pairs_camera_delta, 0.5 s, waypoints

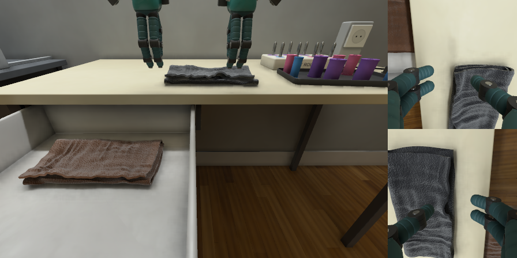R 96 -179 411, 1 74 68, 1 68 -74, 49, tips 0 -33 146, 12 32 147, -12 33 147. L -91 -181 409, 2 74 68, 0 -68 74, 49, tips 0 34 146, 12 -33 147, -12 -32 147. Base. Head 0 30. Camera 927, 0 -87 -50

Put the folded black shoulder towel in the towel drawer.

R: position x=+0 y=+0 z=+0 rotation rx=+1.1 ry=+0.1 rz=+0.0 grip=+1 thumb thumb_x=+0 thumb_y=+0 thumb_z=+0 middle middle_x=+0 middle_y=+0 middle_z=+0 | L: position x=+0 y=+0 z=+0 rotation rx=+0.7 ry=+0.0 rz=+0.0 grip=+1 thumb thumb_x=+0 thumb_y=+0 thumb_z=+0 index index_x=+0 index_y=+0 index_z=+0 middle middle_x=+0 middle_y=+0 middle_z=+0 | base forward=+0 left=-35 turn_left=+0.0 | head pan=+0.1 tilt=-0.1
